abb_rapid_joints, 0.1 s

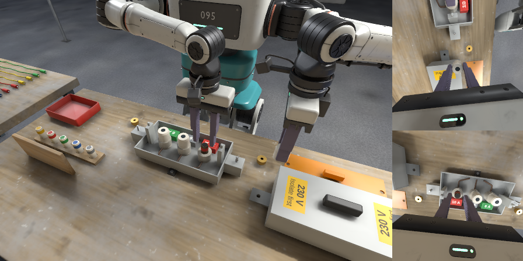R joints 102 -9 -97 72 -76 85 -103, 421 117 94, 0 0 -100, 4 -100 0, 37. L joints 95 65 -80 111 -83 103 141, 412 317 134, 0 0 -100, -100 -9 0, 34. Torso joints 336. Base. Camera 807 294 521, -65 -34 -68, -45 89 -2
T_ROB_R: MoveAbsJ [102.4,-8.8,-97.4,72.1,-75.6,85.2,-102.6], vmax, fine, tool0;
T_ROB_R: g_MoveTo 37.4;
T_ROB_L: MoveAbsJ [94.5,65.3,-80.1,111.0,-83.2,102.5,141.4], vmax, fine, tool0;
T_ROB_L: g_MoveTo 34.1;
Set_torso [336.4];
Set_base [0.0,0.0,0.0];

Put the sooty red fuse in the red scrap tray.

T_ROB_R: MoveAbsJ [100.2,-8.9,-99.1,72.8,-77.4,82.9,-102.0], vmax, fine, tool0;
T_ROB_L: g_MoveTo 24.2;
